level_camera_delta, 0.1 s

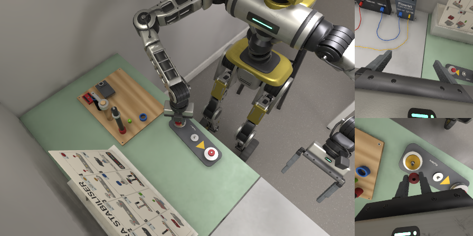R 10 942 508, 0 100 0, 100 0 -10, 26. L 376 758 201, -49 72 -49, -70 2 72, 110. Base. Camera 1004, 1 87 49, 100 -1 0

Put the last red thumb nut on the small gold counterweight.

R502504499500500500491 L500500500 B500500500
